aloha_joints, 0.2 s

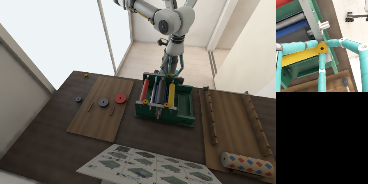R joints 102 5 -100 72 -79 84 101, 540 133 146, 0 0 -100, -82 58 0, 20, tips 0 -16 199, 14 8 199, -14 8 199. Torso joints 311. Base. Camera 1083 241 644, -54 -32 -77, -47 88 -4
[1.785, 0.084, -1.744, 1.259, -1.385, 1.467, 1.768, 0.12, 0.000, -0.016, 0.199, 0.014, 0.008, 0.199, -0.014, 0.008, 0.199, 0.311, 0.000, 0.000, 0.000]

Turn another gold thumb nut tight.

[1.803, 0.083, -1.771, 1.260, -1.357, 1.448, 2.392, 0.03, 0.000, -0.002, 0.194, -0.005, -0.002, 0.191, 0.006, -0.005, 0.190, 0.312, 0.000, 0.000, 0.000]
